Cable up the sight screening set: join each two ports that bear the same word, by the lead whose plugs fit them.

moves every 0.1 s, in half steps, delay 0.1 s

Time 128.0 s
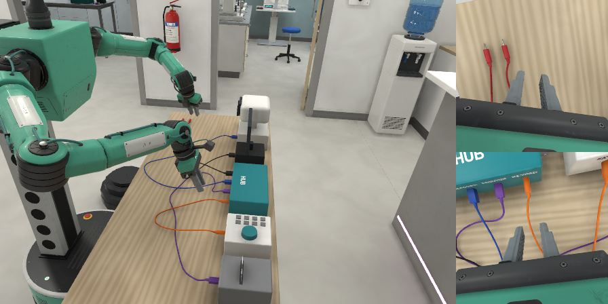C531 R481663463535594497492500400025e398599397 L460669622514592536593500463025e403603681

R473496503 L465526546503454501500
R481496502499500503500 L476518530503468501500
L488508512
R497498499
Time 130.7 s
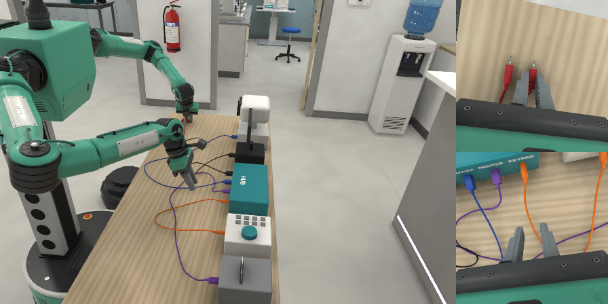C531 R476662463534594497492500400025e397599396 L453685634503590543600501492011e399607682

L503502501499502498500
L506480498499508498500
L510454493499518498500
L522432481500532500500
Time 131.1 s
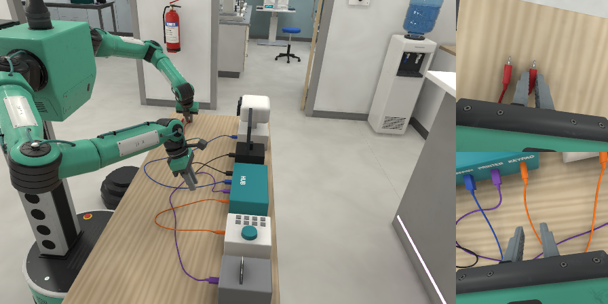C531 R477662463534594497492499400025e397599396 L454683634505591542599500488011e399605683

L537428469500544500500
L554438455500554500500
L567454444500560500500
L577474436500562500500
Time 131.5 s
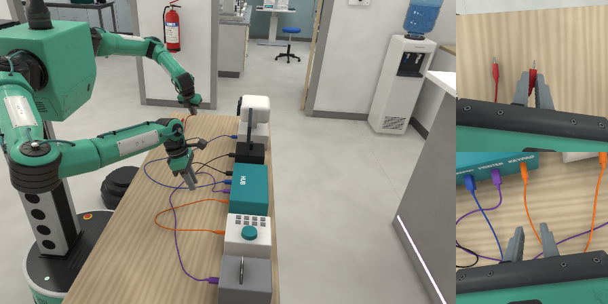C531 R477662463534594497492499400025e396599395 L464669626519591538589500455011e404602681

L581490434500562500500
L581496430500564500500e548494464
L579498431497562499500e543496464
L582500427497564499500
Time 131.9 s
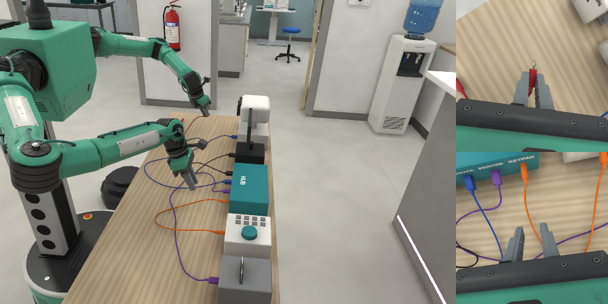C531 R477662463534594497492499400025e396599395 L481667612533591525559501420011e413601673

L577506432500562500500
L577514440500562500500
L570528454500560500500
L559538470500554500500
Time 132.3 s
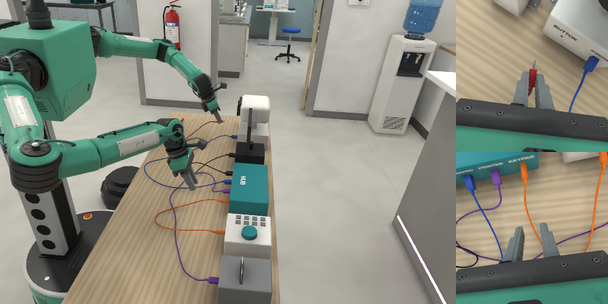C531 R477662463534594497492499400025e396599395 L498670598540591508518501402011e421602665

L544540485498540501500
L522526495497524499500
L504508500
hold
